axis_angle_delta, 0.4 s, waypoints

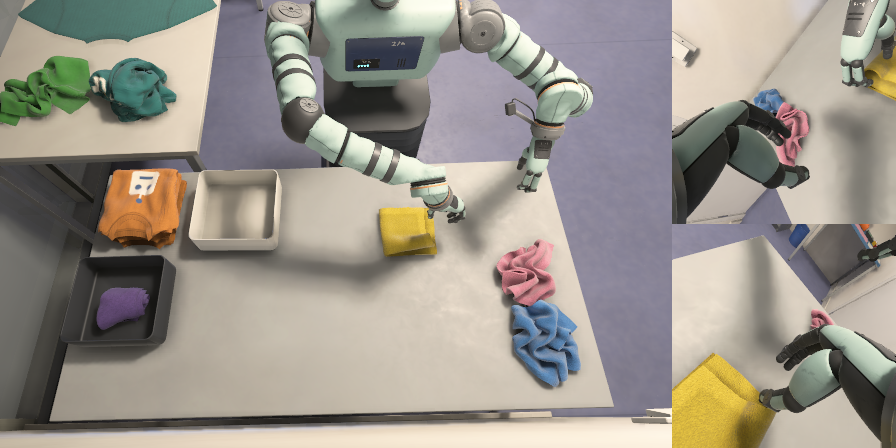R 496 138 860, 0 -17 -99, 1 99 -17, 37, tips 13 14 104, 18 64 105, 3 64 106. L 446 312 961, -9 0 -100, -99 9 9, 39, tips 13 -14 104, 18 -65 105, 3 -65 105. Base. Camera 948 -107 1797, -42 -2 -91, 2 100 -3

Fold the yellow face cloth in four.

right position: 0.0 -4.7 1.3; rotation: 1.00 0.04 -0.01 7.8; gripper: 4.2; thumb: 0.0 -0.3 0.0; index: 0.0 0.3 0.0; middle: 0.0 0.3 0.0
left position: 0.0 -0.1 0.0; rotation: 0.81 0.58 0.05 0.1; gripper: 3.9; thumb: 0.0 0.0 0.0; index: 0.0 -0.1 0.0; middle: 0.0 0.0 0.0
base: 0.0 0.0 0.0
